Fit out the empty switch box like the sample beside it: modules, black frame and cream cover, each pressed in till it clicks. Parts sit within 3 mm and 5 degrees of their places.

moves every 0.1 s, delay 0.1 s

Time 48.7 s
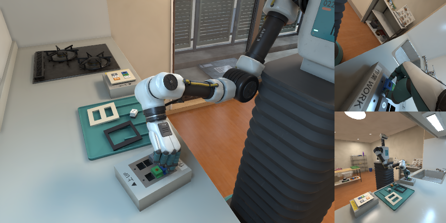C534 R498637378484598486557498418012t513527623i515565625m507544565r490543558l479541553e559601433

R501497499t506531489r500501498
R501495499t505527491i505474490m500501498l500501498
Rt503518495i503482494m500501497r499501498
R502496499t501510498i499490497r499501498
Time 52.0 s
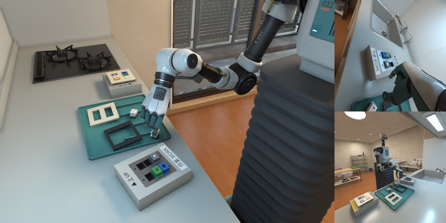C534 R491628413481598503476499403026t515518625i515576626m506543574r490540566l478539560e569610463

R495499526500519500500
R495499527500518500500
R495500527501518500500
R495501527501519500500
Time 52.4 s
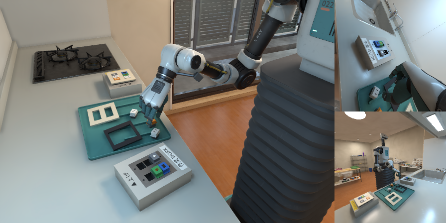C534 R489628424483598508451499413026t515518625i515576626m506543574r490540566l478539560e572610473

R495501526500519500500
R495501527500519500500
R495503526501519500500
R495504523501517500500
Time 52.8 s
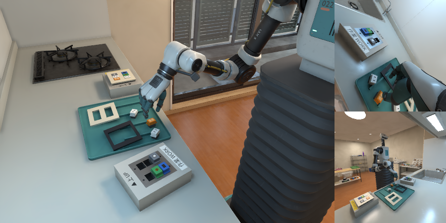C534 R486629436486598512430499429026t515518625i515576626m506543574r490540566l478539560e574609482

R496506519501514500500
R498508513501510500500
R499509508501506500500
R500507503
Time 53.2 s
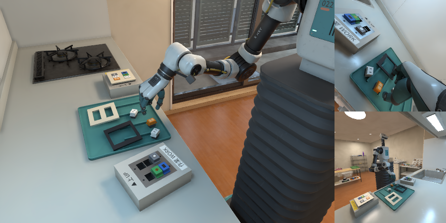C534 R485632443489598516418500443026t515518625i515576626m506543574r490540566l478539560e576608486

R500504500
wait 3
R501499499
R501500499
R501506499
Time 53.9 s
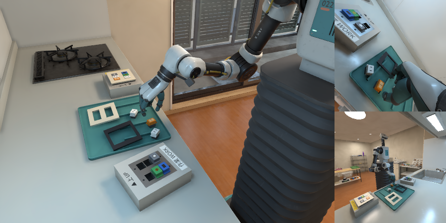C534 R485634444489598516417500444026t515518625i515576626m506543574r490540566l478539560e577608486

R501512499
R501517499
R501518499
R501515499
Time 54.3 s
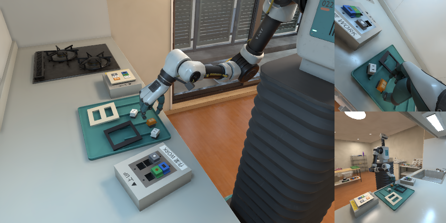C534 R485639444489598516417500444026t515518625i515576626m506543574r490540566l478539560e578609485

R501511499t500506500i499495500
R501506499
R500502499t500506500i500494500
Rt500505500i500494500
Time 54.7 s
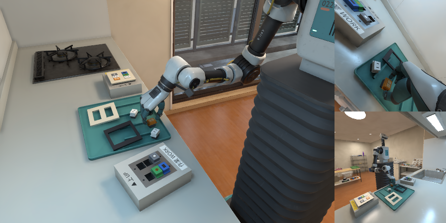C534 R485644444489598516417500444020t515522625i515572626m506543574r490540566l478539560e580610484

Rt501506499i501493499
Rt502524492i503476492m500500498r500501498l501500498
Rt505538483i507462482m500500497r500500497
Rt504538483i507463482m500500497r500500497l501500497
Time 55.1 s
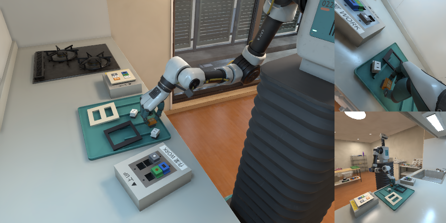C534 R485645444489598516417500444011t515528624i515566625m506543573r490540566l479539559e580610484

Rt504535484m500500497r500500497
Rt503532486i506467485m500500497r500500497l501500498
Rt502525490i505472489m500500497r500500497l500500498
Rt501518494i503479493m500500497r500500497l500500498
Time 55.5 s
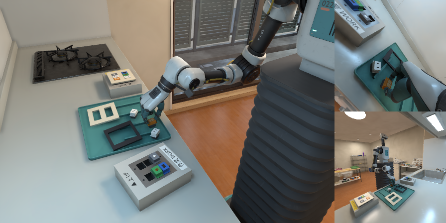C534 R485645444489598516417500444010t516530624i515566625m506543569r490540562l479539556e580610484

R500499499t500513496i502484495m500500497l500500498
Rt500510498i502487497m500500497r500501497l500501498
Rt500508498i502490497m500500497l500501498
Rt500508498i501491498m500501498l500501498
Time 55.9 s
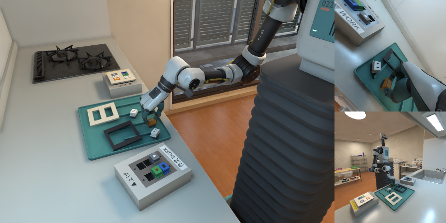C534 R485645444489598516417500444011t515528624i515566625m506543566r490540559l479540553e580610484

Ri501492498r500501499
Rt501513497i502487497m500501499l500501499
R500495499t502521493i503480493m500501500r499502499
R500489498500499500500i503479493
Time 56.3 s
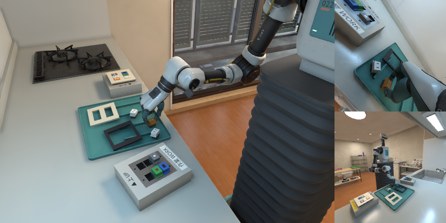C534 R485645444489598516417500444012t515528624i515566625m506544563r490541557l478541551e580610483

R500482497500496501500t502520494i503480494
R501479496500491500500t501518495i503481494m500500499
R501477493500486500500t501517495i503482494
R500475488500483500500t501514497i502486496
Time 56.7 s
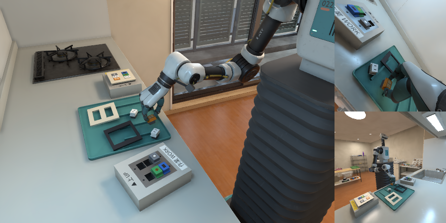C534 R485639443488598515421500439012t515528624i515566625m506545563r490543556l478541551e578609486

R500476482500481500500t501511497i502489497r500501499
R500478478500481500500t501510498i501491498
R499482475500481500500t501508498i501492498
R499486473500481500500t501507498i501493498m500500501
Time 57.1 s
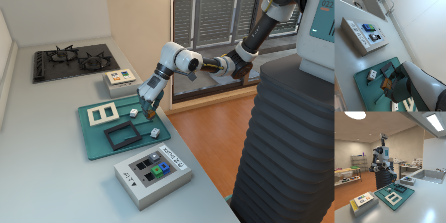C534 R484630437484598512439500421012t515528624i515566625m506545562r490543556l478541551e571607487

R499489472500481500500t501506499i501494499m500500502r500499501l500500501
R499491472500481499500t501505499i501495499m500500503r500499502
R499492471500481499500t501510498i501491498l501499502
R499494471500481500500t501512497i502488497m500500501l501500501
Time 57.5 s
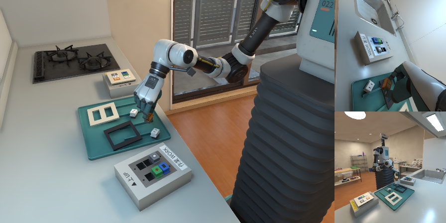C534 R484626426482598508462500407013t515527624i515566626m506545564r490542557l478541552e565607478

R499496471500481500500m500500499r500500499l501500499
R499497471500481500500t500510497i501489497m500500498r500501498l500501499
R499497471499482500500t500509498i500491498
R499497470499482500500t500508498
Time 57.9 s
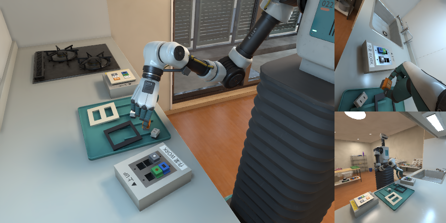C534 R483624414481598503489501401012t515528624i516566625m506545564r490543557l478541552e559606466

R499498470500481500500i501492498
R499498471500481500500t501506499i501493498m500500501r500500501
R499499471500481500500t501505499i501494498m500500502r500499501l501499501
R499499471500481500500t501504499i501495499m500500503r500499502l501499502
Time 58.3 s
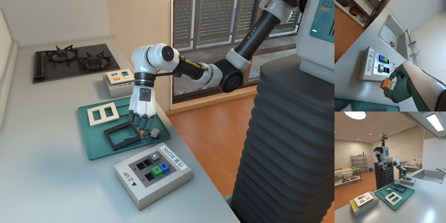C534 R482624402481598497515500401013t515528624i515566625m506545563r490543556l478542551e553602453

R500500471500481500500t500508498i501492498r500499502
R500500472500482500500t501513497i502488497m500500501r500500501
R500501473500483501500t501519495i503481495m500500499r500500499l500500499
R500502476500484501500i503480494m500500498r500501498
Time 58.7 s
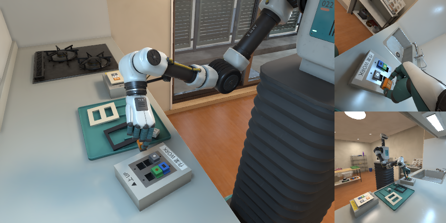C534 R481625390483598492541500409012t515528624i515566625m506544566r490542559l479541553e547596441

R500504481500488500500t501517495i502482494l500501498
R500506488500492500500t501513497i502486496m500501498r500501498
R501506493t501510497i502490497
R502504497t500507498i501493498
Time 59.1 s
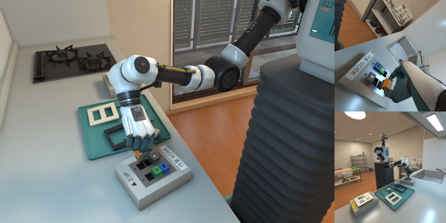C534 R480627382484598489557500418012t515528624i515565625m506545564r490543557l478542551e543590433

R502502499t501506499i501494499m500500501r500500501l500500501
Rt501505499i501495499m500499502r500499502
R501499500t501509498i501492498l501499501
Rt500507498i500493498
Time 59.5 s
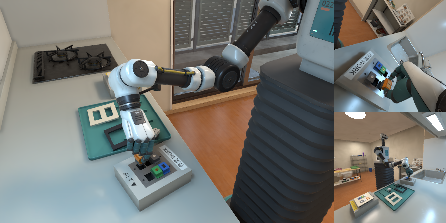C534 R480629381484598489558500418013t515527624i515566626m506545564r490543557l478542552e544590433

Rt500506499i500494499m500500501
Rl500500501
Rt501509498i502491498
R502498500t501508498i502492498r500500499l500501500
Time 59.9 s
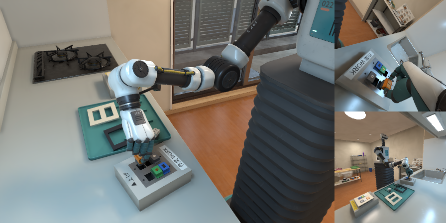C534 R480629381484598489557500418013t515527624i515567626m507544565r490542558l479541552e543590433

Rt500506499i501494499
R502498500t500504499i500495499m500500501r500500501l500500501
R502498500i500496499m500500502r500499502
Rt500503499i500496499m500500503r500499503l501499502
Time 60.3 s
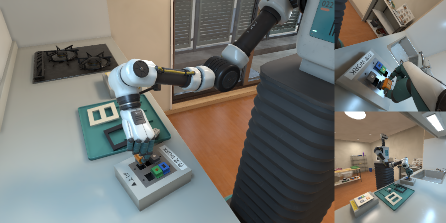C534 R480629381484598489557500418013t515527624i515567626m507544565r490542558l478542553e544590433

Ri500497499m500500503r500499503l501499502
R501499500m500500503l501499502
R501504500499500499500t501507499i501493498m500500501
R501508500499500497500t501511498i502488497m500500499r500501499l500500499
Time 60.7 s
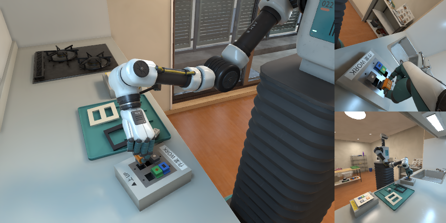C534 R480629381484598489557500418013t515527624i515567625m507544569r490541561l479540555e544590433

R502511499t502518495i503482495m500500497r500501498
R501510499t502520494i503480494m500500497r500500497l500500498
R502506499t502517495i502483495m500500497r499500497l500501498
Rt502514496i502487496m500500497l500501498
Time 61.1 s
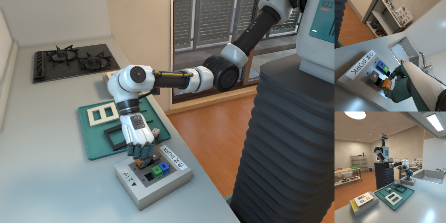C534 R480633381487598488557498418012t515528624i516565625m507544567r490542560l479540554e543590433

Rt501510497i501490497r500501498l500501498
Rt501508498i501492498m500501498r500501498
Rt501507499i501493499m500501500r500501499
R501502500t502511497i502490497
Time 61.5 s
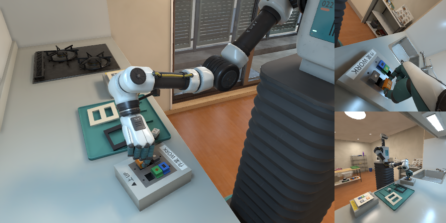C534 R481634381487598488557498418013t515527624i515566625m507545563r490542557l478541552e543590433

R501506500t502512497i502489497
R502511501t501509498i501491498m500500499r500501499
R503515501t501511498i501489498
R504516501t502518495i502483495m499500500r499500500
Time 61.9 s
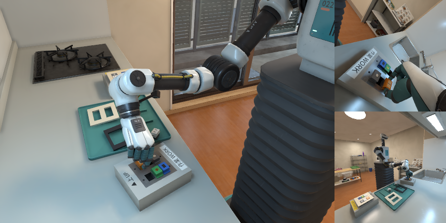C534 R480636381486598488557498418013t514528624i515566625m507545563r490543556l478541552e543590433

R504519502t503519494i503482494
R504517502500500499500t503516496i503485495
R504517502t502508499i501492498m500501498r500501498l500501499
R503513501t503512498i502488497m501500499r500501499
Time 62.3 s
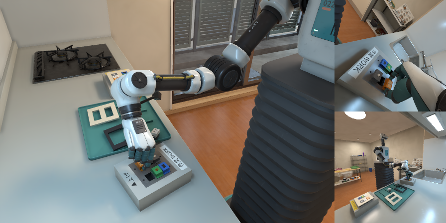C534 R481637381485598487557498418012t513528624i515566625m506545563r489543556l478541552e543590434

R502507500t503519495i503481494m501500501r501500500l501500500
R501501499501499498500t504525492i504475491m500499501r500500501
R501497499t504524493i504476492
R501495499t503517495i503482495m500500499
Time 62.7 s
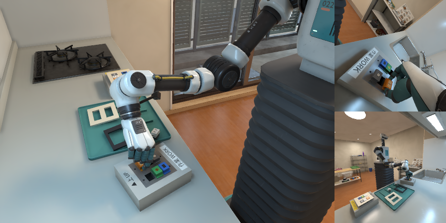C534 R481637381486598488557498418011t513529624i515566625m507545563r490543556l478542551e543590434

Rt503515496i503484496r500500499l500500499
Rt502511497i502488497
Rt501508498i501491498
Rt500506498i500493498m500500501l500500501
Rt500505499i500495499r500500501
Rt500502500i500498500l501500500
R501497500t500499500i500501500m500500499r500500499l500500499
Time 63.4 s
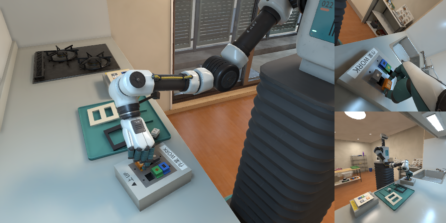C534 R481637381487598488558497418013t514527624i515566626m507545563r490543556l478542551e543590434

Rt501498500i501503500r500500499
Rt501496500i501505500
Rt500494500i500506500m500499505r500500503l501499504
Rt500496500m500500507r500499504l501499503
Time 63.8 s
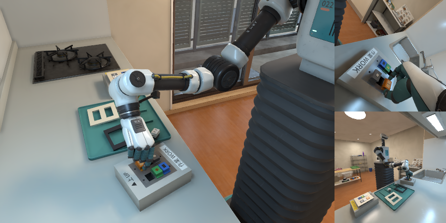C534 R480636381487598487558497418017t515525624i516569626m507545562r490543555l477542550e543590434

Ri499502500m500501507r500498507l501498506
Rm499500506r500499504l500499502
R502495500m499499505l501498503
R502487500500501500500r500500502l501499503
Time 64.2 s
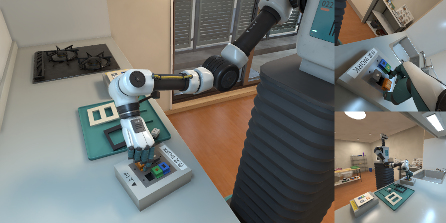C534 R480636381487598488558497418023t515521624i515574626m507545570r490541562l478539556e543590434

R500482509500504500500t500498500i500501500m500500502
R497482524500509500500r500500502
R494486540500513500500r500500502l500501501
R491490551500517500500
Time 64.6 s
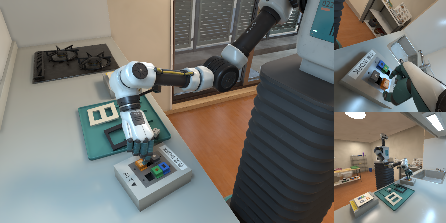C534 R480631385486598488553498415025t514520624i515575626m506544574r490541564l479538558e544592438

R490494555501518500500
R491496556501518501500r500499501
R491497556501519501500
R491498556500519500500
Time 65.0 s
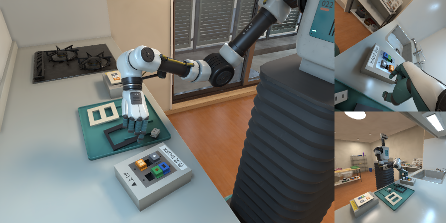C534 R476628407483598493531498405025t514519624i515575626m506544574r490541566l479539559e546598458

R490499556500518500500
R490499557500518501500
R490499556501519501500
R490500556501519500500
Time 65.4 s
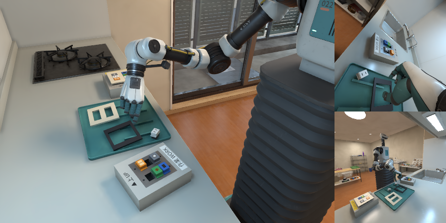C534 R471628431481598498505499400025t514519624i515575626m506544574r490540566l479539559e548596484

R491503552501517500500
R492505546501515500500
R494508535500512501500
R497511523500508501500
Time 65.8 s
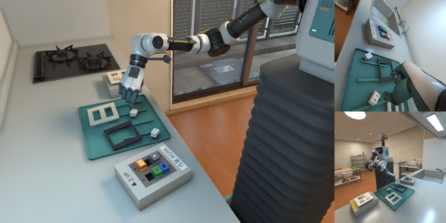C534 R467630453482598504480500402025t514519624i515575626m506544574r490540566l479539559e552588504

R499511511
R500507503501501500500
R500503499
hold
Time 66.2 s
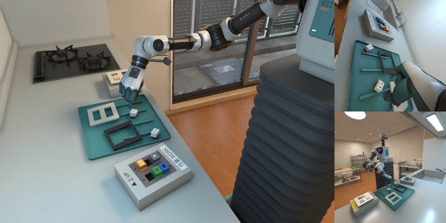C534 R466634459481598505473500404025t514519624i515575626m506544574r490540566l479539559e554586508

R501499499500500500500
hold
R501498500
R501499500
R501505500
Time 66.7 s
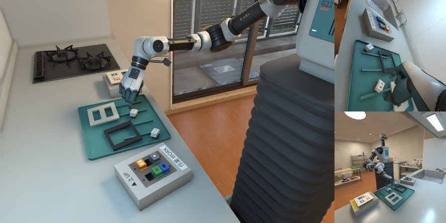C534 R466635459482598505473500404025t514519624i515575626m506544574r490540566l479539559e554586508

R501511500
R501516499
R501517499
R501515499
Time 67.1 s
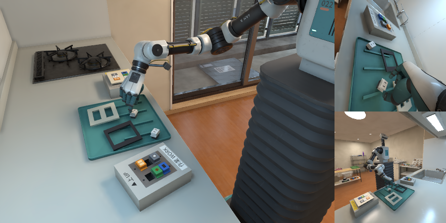C534 R466640459482598505473500404025t514519624i515575626m506544574r490540566l479539559e555588506

R501510499t500505500i500493499
R501505499
R501502500t500505500i500493500
Rt500505500i500495500
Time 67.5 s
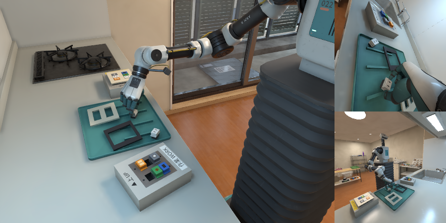C534 R466644459482598505473500404018t515523624i515570625m506544574r490540566l479539559e555591503

R501499499
Rt502513497i502487496m500500499r500500499
Rt503526491i504473490m500500497r500500497l500500497
Rt503528489i505472488l501500497
